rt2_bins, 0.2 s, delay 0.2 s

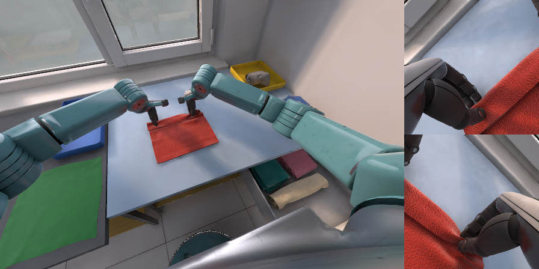R 653 -142 730, -12 4 -99, 99 6 -12, 0, tips 15 37 126, 21 52 126, 5 52 126. L 657 22 729, -13 -5 -99, -99 4 13, 11, tips 15 -32 124, 21 -59 126, 4 -59 125. Base. Head -20 54. Camera 202 -25 1205, 55 -20 -81, -34 -94 0

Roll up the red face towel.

0 128 128 128 128 128 128 255 128 128 128 128 128 128 128 128 128 127 128 128 128 128 128 255 128 126 128 128 131 127 128 130 128 128 128 128 128 128
